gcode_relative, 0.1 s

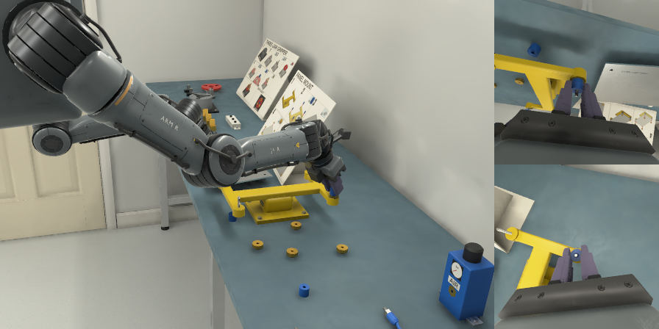R 725 -52 100, 53 15 -84, 27 -96 0, 20. L 500 162 95, 49 -9 -87, 18 98 0, 21. Base. Camera -70 -1041 708, 43 81 -40, 89 -46 2

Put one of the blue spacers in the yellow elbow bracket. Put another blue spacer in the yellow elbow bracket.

T1 G91 G1 X0.0 Y-0.1 Z-2.4 A0.0 B0.0 C0.0 S0.0
T2 G91 G1 X0.0 Y0.0 Z0.0 A0.0 B0.0 C0.0 S0.2
